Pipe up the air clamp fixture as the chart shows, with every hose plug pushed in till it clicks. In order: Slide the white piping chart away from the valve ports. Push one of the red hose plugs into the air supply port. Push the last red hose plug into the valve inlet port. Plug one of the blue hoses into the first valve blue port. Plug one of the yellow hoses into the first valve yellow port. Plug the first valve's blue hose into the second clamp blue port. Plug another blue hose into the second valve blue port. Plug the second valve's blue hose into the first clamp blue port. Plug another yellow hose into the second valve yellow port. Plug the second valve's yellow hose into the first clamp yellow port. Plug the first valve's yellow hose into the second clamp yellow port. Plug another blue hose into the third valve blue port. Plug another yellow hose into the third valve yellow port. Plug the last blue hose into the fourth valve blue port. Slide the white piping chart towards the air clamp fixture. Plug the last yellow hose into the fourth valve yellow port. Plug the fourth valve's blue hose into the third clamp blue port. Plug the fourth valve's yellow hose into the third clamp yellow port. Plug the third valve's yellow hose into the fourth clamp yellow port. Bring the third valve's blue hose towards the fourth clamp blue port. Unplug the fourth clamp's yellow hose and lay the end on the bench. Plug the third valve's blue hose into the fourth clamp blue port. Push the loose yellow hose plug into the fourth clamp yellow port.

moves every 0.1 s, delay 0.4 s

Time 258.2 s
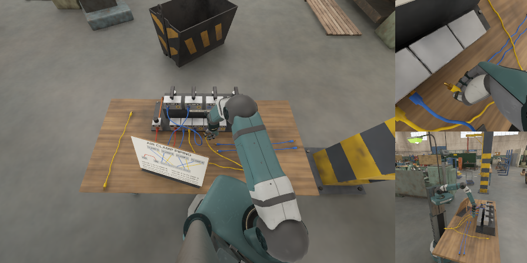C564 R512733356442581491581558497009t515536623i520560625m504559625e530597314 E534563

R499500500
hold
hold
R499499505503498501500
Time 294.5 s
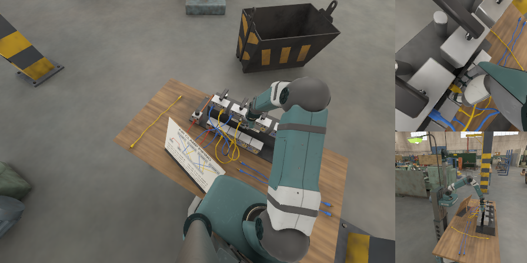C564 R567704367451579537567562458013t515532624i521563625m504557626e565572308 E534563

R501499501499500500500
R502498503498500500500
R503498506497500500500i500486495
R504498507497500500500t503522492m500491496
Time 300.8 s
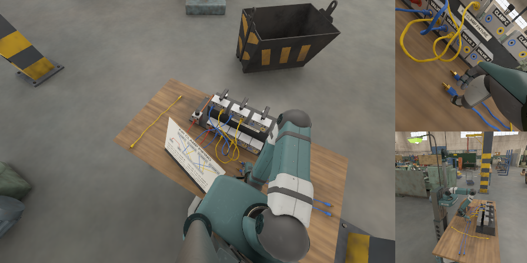C564 R573743300495600502541500591028t515525624i521568625m504568625e583615314 E534563

Rt500505500i500496500m500496501
hold
Ri500496500
Rt500505500i500496500m500496500
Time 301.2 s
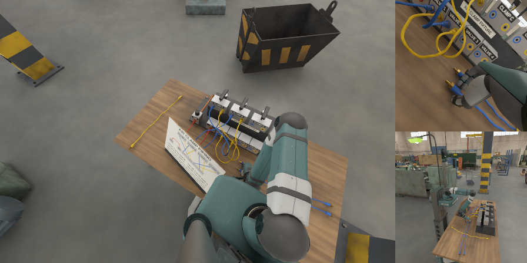C564 R573745301495600502541500591028t515525624i521568625m504567625e583616314 E534563

Ri500496500m500496500
Rt500504500i500496500m500496500
Rt500505500i500495500m500496500
Rt500505500i500495500m500496500
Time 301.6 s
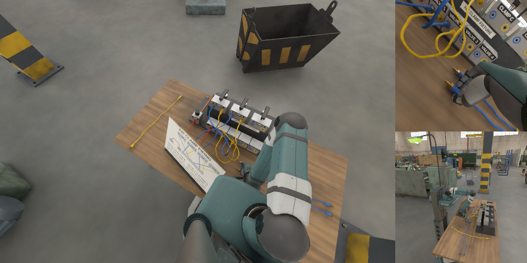C564 R573745301495600502541500591019t515530624i521563625m504564625e583616314 E534563

Rt500500499i500501500m500496501
Rt500500499m500496500
Rm500495500
Rt500506499i500496499m500500499
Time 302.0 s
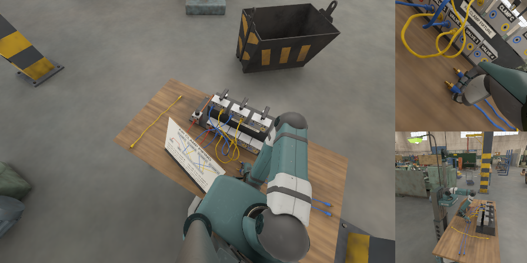C564 R573745300495600502541501591012t515532625i521560626m504558625e583616314 E534563

Rt501515496i499490497m500498498
Rt502523493i499485495m500496498
R500496500t502524491i499485494m500494497
R500486501i499485494
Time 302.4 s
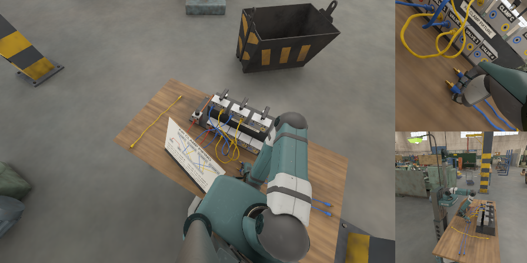C564 R573745301495600502541500591012t515531624i521560625m504554625e583616314 E534563

R500471501499500501500t503523491m501493497
R500456501497501502500
R499445504491503506500
R498440507484507511500
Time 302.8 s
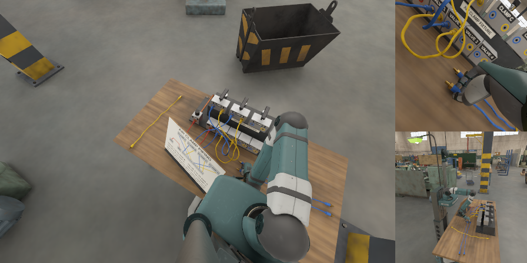C564 R573743300495600502541501591008t515534624i521559625m504555624e583614314 E534563

R496437509479510514500
R495436508476511514500
R496443509476515514500
R499459511478520512500
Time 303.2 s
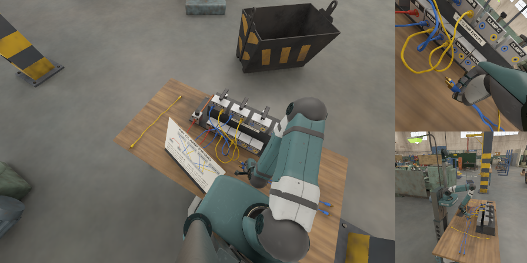C564 R572719302484598487546519587008t515534624i521559625m505556625e580583309 E534563

R504484513483526510500
R509512514490531506500
R512530513494534504500
R512536513495535503500
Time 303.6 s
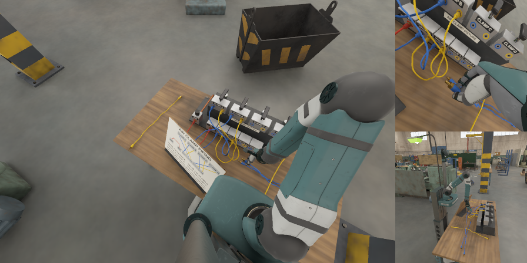C564 R570698305461585465558552563008t515534624i521559625m505556625e573552291 E534563

R510537513496535502500
R507537515497534501500
R501536519497534500500
R494535523498535499500
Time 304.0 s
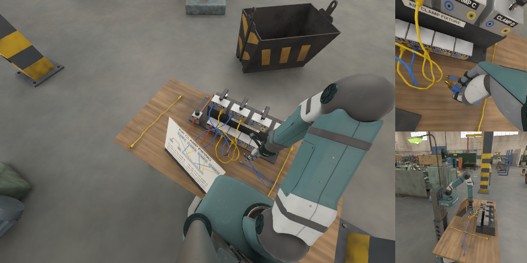C564 R573708310444580479575560529008t515534624i521559625m505556625e577561297 E534563

R487532525498535499500
R484528526497534498500
R483521524497530498500
R483513519496526498500
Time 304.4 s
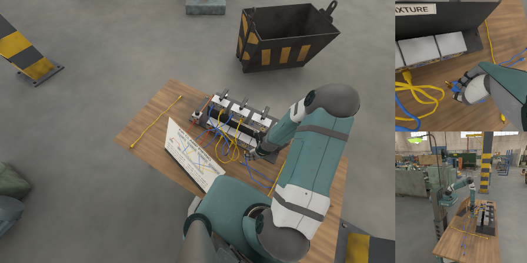C564 R573723319439579504578561487008t515534624i521559625m505556625e578576306 E534563

R486506514496520498500
R490503510497514499500
R494502506498508499500
R497501502499504500500
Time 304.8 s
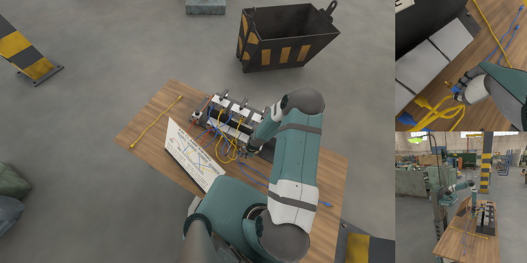C564 R567732329448582525566557452008t515534624i521559625m505556625e570586313 E534563

hold
hold
R501500500
hold
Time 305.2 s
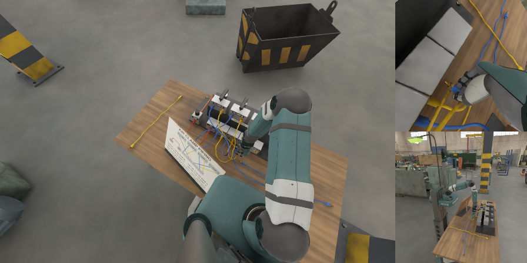C564 R564734333453583530559555440008t515534624i521559625m505556625e566587314 E534563

R502500502502498500500
R504501506505493500500
R504501508507490500500
R502501505508489499500
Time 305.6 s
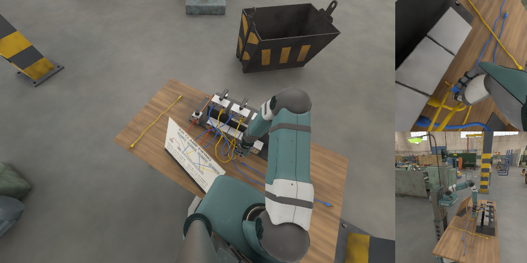C564 R564734333453583530559555441008t515534624i521559625m505556625e566587314 E534563

R501500503506491499500
R502500504
R504500505501499500500
R505500506
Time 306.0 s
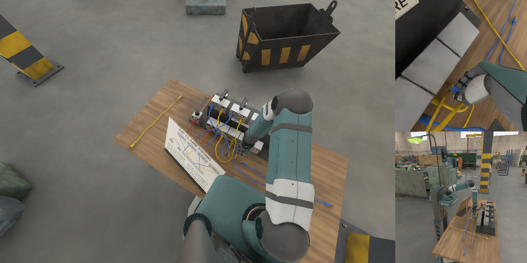C564 R565734335450581531566559453008t515534624i521559625m505556625e567588314 E534563

R504500505
hold
hold
R502499504
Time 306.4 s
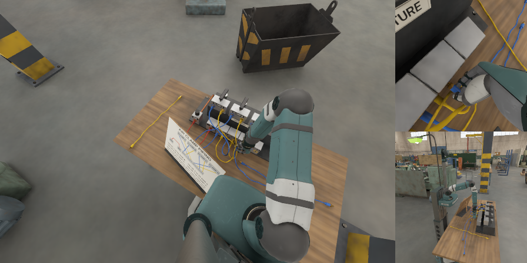C564 R566734337449580531568560458008t515534624i521559625m505556625e569588314 E534563

R503499506
R503499508
R503499509
R503499509
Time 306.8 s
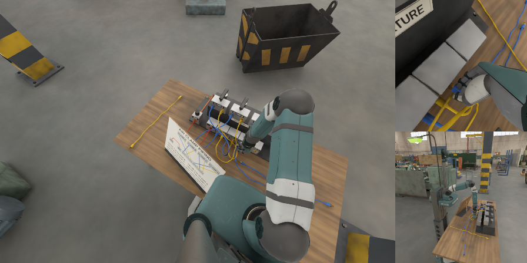C564 R567734338449580531568560458008t514534624i521559625m505556625e569588314 E534563

R504498510
R504498512
R504499513
R505498514
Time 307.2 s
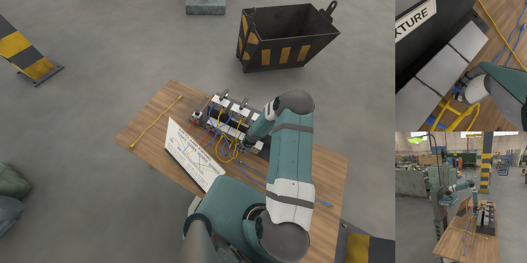C564 R567734339449580530568560457008t513534624i521559625m505556625e569588314 E534563

R505498515
R504498513502499500500
hold
R503498512
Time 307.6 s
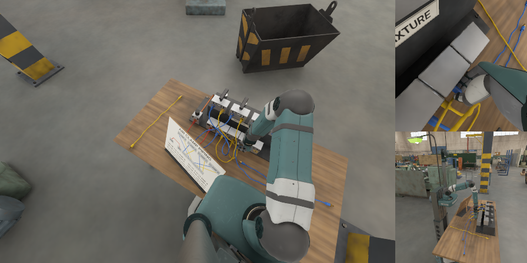C564 R568734341449580530568560457008t512535624i521559625m504557625e570589315 E534563

hold
hold
hold
R502498508
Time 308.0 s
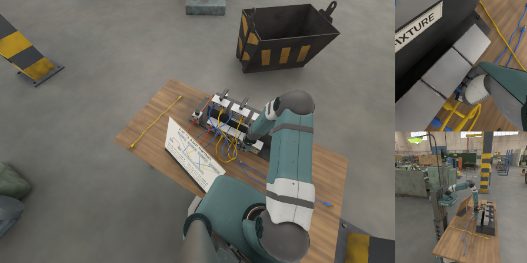C564 R568734342448580529568559457008t511535623i521559625m504557625e570589315 E534563

R501499504501500500500
R500499501
R499500498500500500500
R499500498
hold
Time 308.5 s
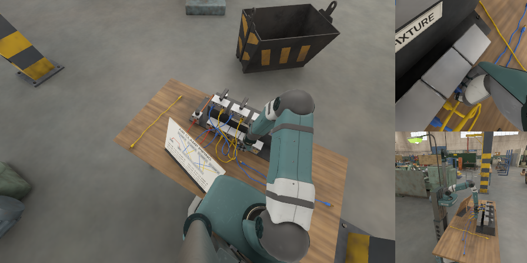C564 R568734341448580530568560457008t512535623i521559625m504557625e570589315 E534563

hold
hold
Rt504522492i499484494
Rt503515495i499489496m500496498
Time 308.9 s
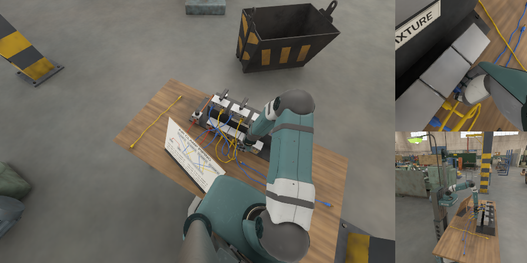C564 R568734340448580530568560457008t513535624i521559625m505557625e569588314 E534563

Rt502502499i500500499m499504499
Rt502493501i500507500m499510500
Rt502492501i500508500m499511500
Rt501491500i500508500
Rt500496500i500503500m500503500
hold
R500498499
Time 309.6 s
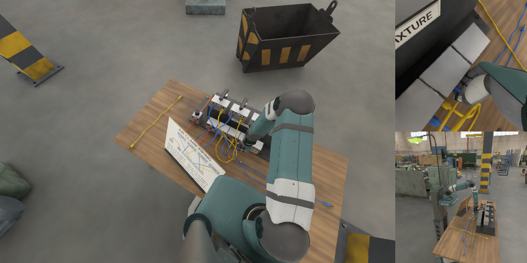C564 R568734340448580530568560457016t515531624i521563625m504563625e569588314 E534563

R503492494500501500500t500501500
R504484487
R501475475500501500500
R497470464499498500500
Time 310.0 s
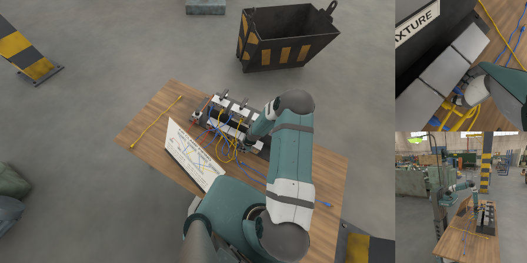C564 R568734340448580530568560457027t515526624i521568625m504568625e569588314 E534563

R500476457498488501500
R506487455496477502500
R513497458495470504500
R516503461495467505500
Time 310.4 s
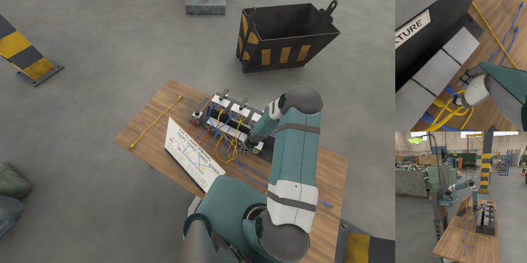C564 R568726332449580530568560457027t515526624i521568625m504568625e570578309 E534563

R516505462496466506500
R516506462496466507500
R515506462497466509500
R515506463498466510500
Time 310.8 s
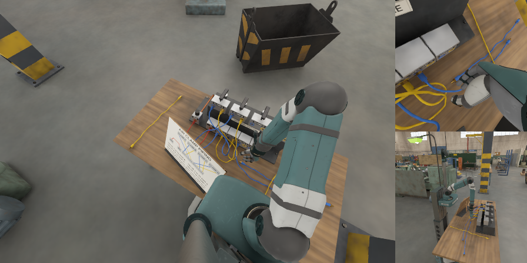C564 R571721314439579507576561478026t515526624i521568625m504568625e579574305 E534563

R514506463499467510500
R514506463500467511500
R514506462502467512500
R514506462503467513500
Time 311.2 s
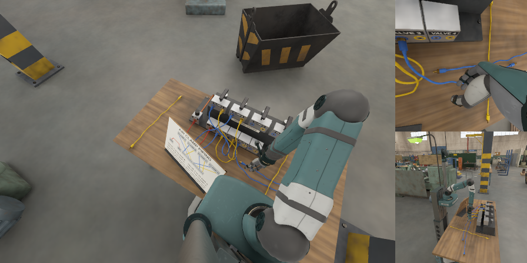C564 R578723296436572472572569512026t515526624i521568625m504568625e593578301 E534563

R514505461504468514500
R514505460505469514500
R514505458507470515500
R514505457509470515500
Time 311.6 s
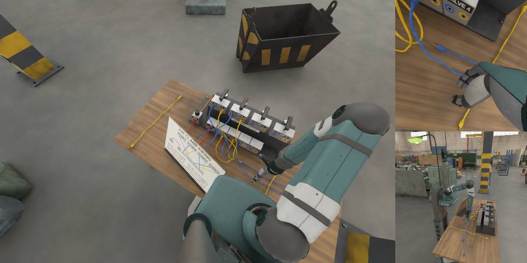C564 R585725279445562444546578542026t515526624i521568625m504568625e606582294 E534563

R515505456512471515500
R516505455514472515500
R516504453517474515500
R516503452519475514500
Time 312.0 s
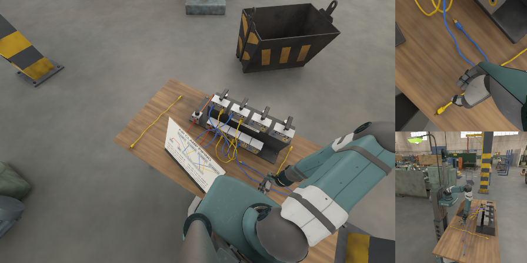C564 R593728258463558428501578562026t515526624i521568625m504568625e621587280 E534563

R517503452522476512500
R518503452524478511500
R518504452526479508500
R518504453527479505500
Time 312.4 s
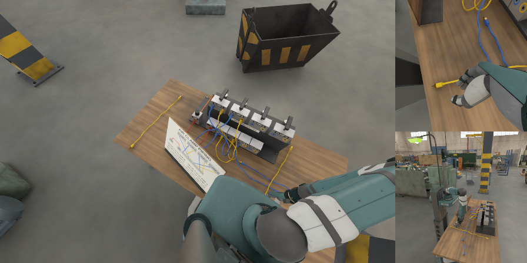C564 R600730241474567430465561571026t515526624i521568625m504568625e633591255 E534563

R517503456527480502500
R516503459526482500500
R514503465522485499500
R512502472518487498500
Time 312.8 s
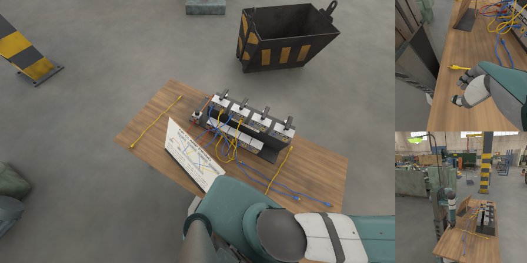C564 R608732220483586452436527572026t515526624i521568625m504568625e636593223 E534563

R509502481513490498500
R507501487509493498500
R504501494
R502500499501499499500
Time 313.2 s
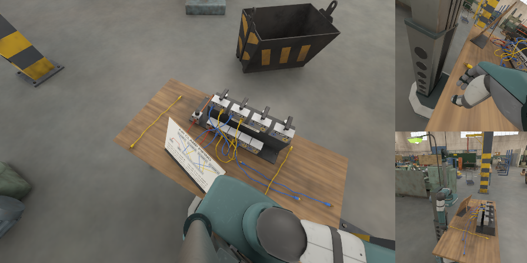C564 R614734204490598482420503559026t515526624i521568625m504568625e631595203 E534563

hold
hold
hold
hold
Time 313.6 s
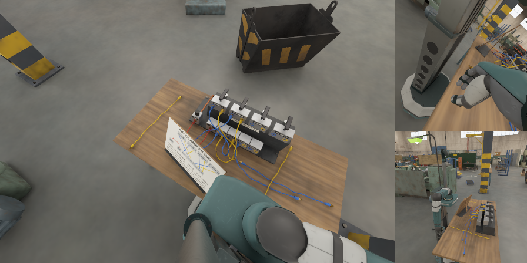C564 R616734200493600493415498553026t515526624i521568625m504568625e630596199 E534563

B498500500
B493500502
B484500504
R499500499 B475500506
B467500508
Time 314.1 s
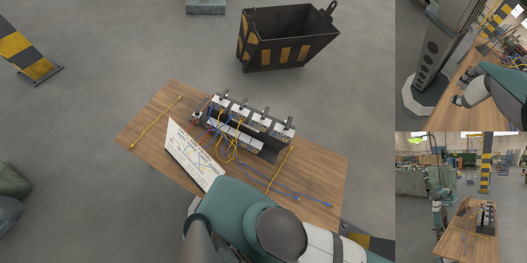C564 R617734200494600492415499552026t515526624i521568625m504568625e630596199 E534563

B460500510
B452499512
B446499513
B440499513
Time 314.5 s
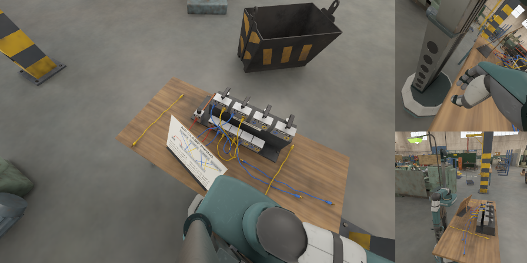C564 R617734200494599492415499552026t515526624i521568625m504568625e629596198 E534563

B435499513
B431499515
B429499516
B427499516
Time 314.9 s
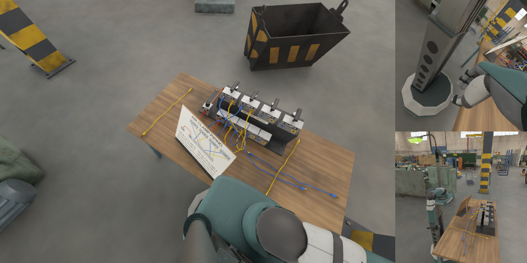C564 R617734200494599492415499552026t515526624i521568625m504568625e628596197 E534563

B426499517
B426499517
B428499517
B429499516
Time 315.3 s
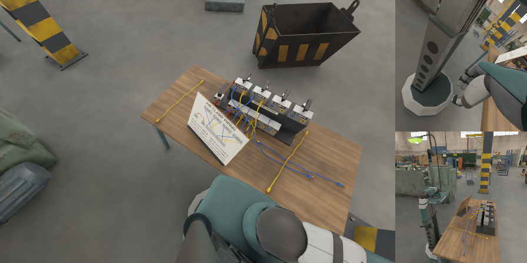C564 R617734200494600492415499553026t515526624i521568625m504568625e628596197 E534563

B433499515
B438499514
B443499513
B449499511
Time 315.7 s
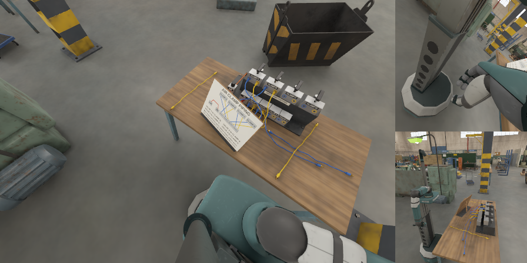C564 R617734200494600492415499553026t515526624i521568625m504568625e628596197 E534563

B456499509
B463500507
B471500506
B480500505
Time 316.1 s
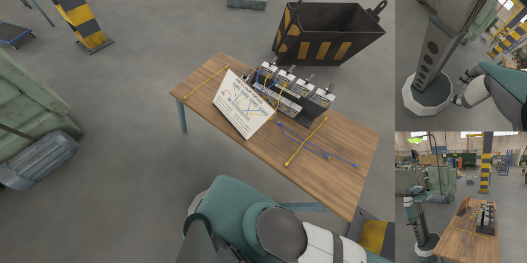C564 R617734200494600492415499553026t515526624i521568625m504568625e629596198 E534563

B488500504
B497500502
B506500503
B515500506
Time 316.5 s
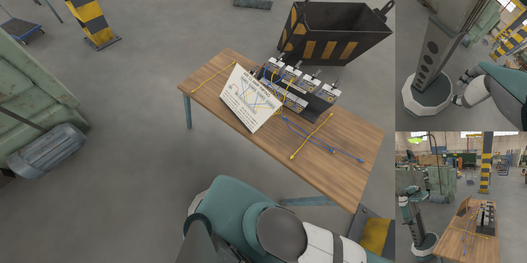C564 R617734200494600492415499553026t515526624i521568625m504568625e630596199 E534563

B524500510
B533500514
B541501518
B548501522
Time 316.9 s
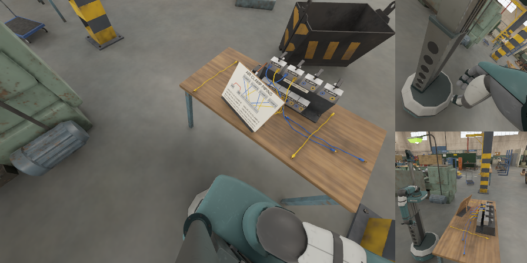C564 R617734200494600492415499553026t515526624i521568625m504568625e631596201 E534563

B555501523
B561501524
B566502527
B569502529
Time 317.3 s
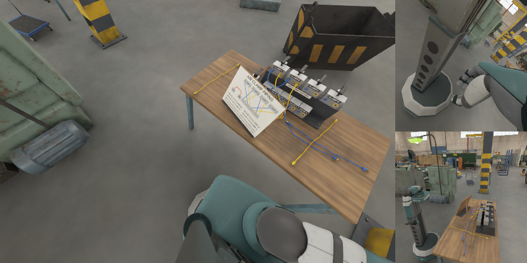C564 R617734200494600492415499553026t515526624i521568625m504568625e632596203 E534563

B572502529
B573502529
B573502530
B573502529
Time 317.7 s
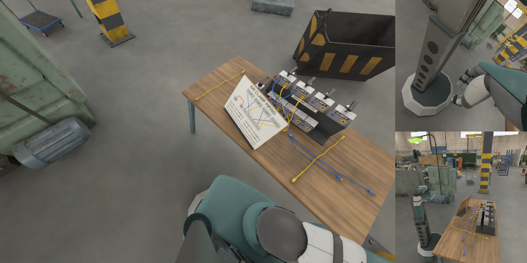C564 R616734200494600492415499553026t515526624i521568625m504568625e630596199 E534563

B571502528
B567502527
B563502526
B558501523
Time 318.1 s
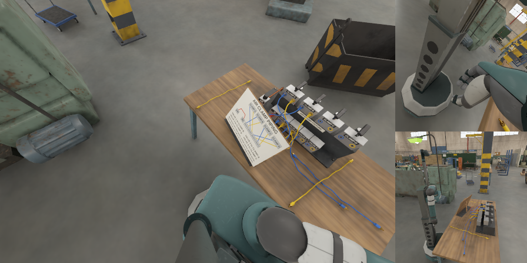C564 R616734200494599492415499553026t515526624i521568625m504568625e632596204 E534563

B552501520
B544501518
B537501516
B529500511
